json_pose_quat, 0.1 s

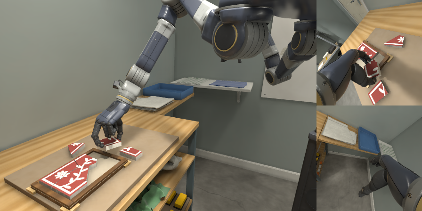R 507 -326 1177, 0 0 -100, 100 0 0, 96, tips 15 -12 123, 21 106 124, 4 106 125, -13 107 122, -28 104 102. L 358 474 949, 1 1 -100, 15 -99 0, 53, tips 14 -12 124, 24 -80 125, 6 -79 125, -10 -43 56, -22 -41 51. Base. Camera -235 653 1253, 81 -51 -29, -54 -84 0
{"right": {"position": [0.507, -0.326, 1.177], "rotation": [0.001, -0.707, -0.707, 0.000], "gripper": 0.096, "thumb": [0.015, -0.012, 0.123], "index": [0.021, 0.106, 0.124], "middle": [0.004, 0.106, 0.125], "ring": [-0.013, 0.107, 0.122], "little": [-0.028, 0.104, 0.102]}, "left": {"position": [0.358, 0.474, 0.949], "rotation": [0.003, -0.997, -0.074, -0.003], "gripper": 0.053, "thumb": [0.014, -0.012, 0.124], "index": [0.024, -0.080, 0.125], "middle": [0.006, -0.079, 0.125], "ring": [-0.010, -0.043, 0.056], "little": [-0.022, -0.041, 0.051]}, "base": [0.000, 0.000, 0.000]}

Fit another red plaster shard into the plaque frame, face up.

{"right": {"position": [0.508, -0.326, 1.177]}, "left": {"position": [0.330, 0.486, 0.945], "rotation": [0.001, -0.982, -0.189, -0.001], "gripper": 0.038, "thumb": [0.015, -0.031, 0.121], "index": [0.023, -0.071, 0.124], "middle": [0.006, -0.070, 0.123], "ring": [-0.010, -0.042, 0.056], "little": [-0.021, -0.041, 0.051]}}
